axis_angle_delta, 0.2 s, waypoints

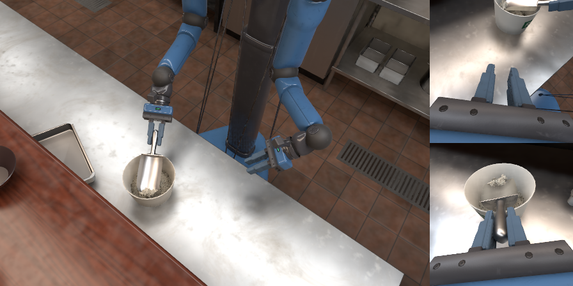R 497 -22 121, 74 47 -48, 56 -82 7, 21. L 390 290 159, 56 -56 -61, -71 -71 0, 24. Camera 896 478 1037, -47 -31 -83, -61 79 6

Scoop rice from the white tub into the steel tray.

right position: 0.0 0.0 0.1; rotation: 0.65 -0.76 0.00 2.7; gripper: 0.0
left position: 0.0 0.0 0.0
